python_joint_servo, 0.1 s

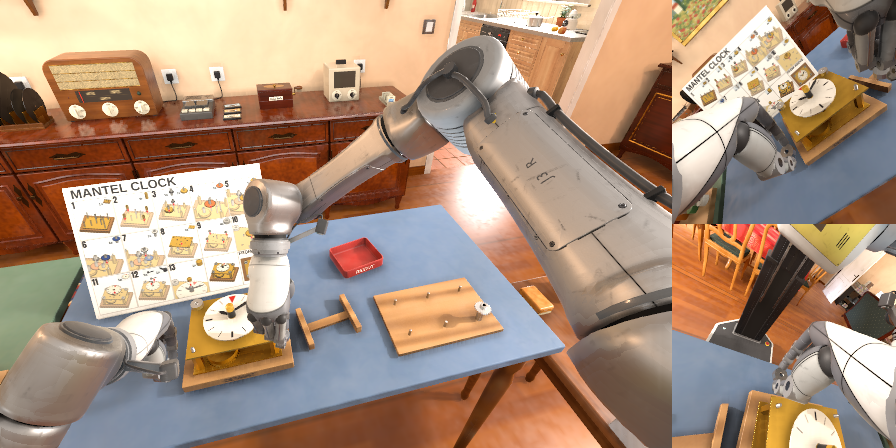R joints 102 33 -124 86 -23 65 50, 496 -31 127, -2 0 -100, -95 31 2, 8, tips 16 34 134, 18 68 135, 7 48 68, -11 46 60. L joints 93 62 -125 144 15 -68 121, 494 158 124, 4 1 -100, -99 12 -4, 9, tips 16 -32 134, 17 -67 135, 7 -49 68, -11 -46 61. Torso joints 725. Base. Camera 140 -23 637, 76 -23 -61, -28 -96 0
right.servo_j([1.783, 0.578, -2.170, 1.493, -0.397, 1.138, 0.871])
right.gripper.move(0.008)
right.move_thumb(0.016, 0.034, 0.134)
right.move_index(0.018, 0.068, 0.135)
right.move_middle(0.007, 0.048, 0.068)
right.move_ring(-0.011, 0.046, 0.060)
left.servo_j([1.614, 1.080, -2.190, 2.514, 0.265, -1.184, 2.113])
left.gripper.move(0.009)
left.move_thumb(0.016, -0.032, 0.134)
left.move_index(0.017, -0.067, 0.135)
left.move_middle(0.007, -0.049, 0.068)
left.move_ring(-0.011, -0.046, 0.061)
torso.move(0.725)
base.move(0.000, 0.000, 0.000)

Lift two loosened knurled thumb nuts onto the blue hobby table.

right.servo_j([1.742, 0.745, -2.199, 1.730, -0.326, 0.775, 1.124])
right.gripper.move(0.000)
right.move_thumb(0.018, 0.049, 0.129)
right.move_index(0.020, 0.052, 0.130)
right.move_middle(0.007, 0.049, 0.068)
left.servo_j([1.548, 1.217, -2.272, 2.402, -0.036, -0.707, 1.791])
left.gripper.move(0.000)
left.move_thumb(0.015, -0.044, 0.130)
left.move_index(0.019, -0.054, 0.131)
left.move_ring(-0.011, -0.047, 0.060)
